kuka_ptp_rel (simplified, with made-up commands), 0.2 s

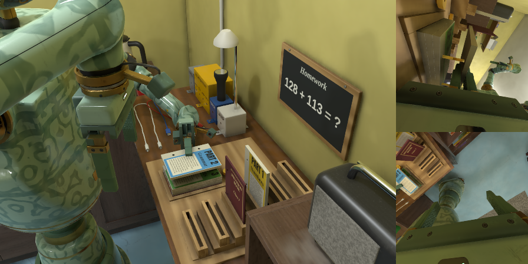R joints 145 60 -110 125 -96 119 -158, 322 -257 397, 0 0 -100, 0 -100 0, 110. L joints 15 53 -49 91 -38 63 -51, 361 158 76, 16 -99 0, 0 0 100, 8. Torso joints 393. Base. Camera 497 -683 738, -10 82 -56, 99 9 -5

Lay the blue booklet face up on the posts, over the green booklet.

L: PTP_REL {A1 0.08, A2 -0.47, A3 -0.15, A4 -0.76, A5 -0.25, A6 0.39, A7 -0.38}
L: GRIP(0.0)
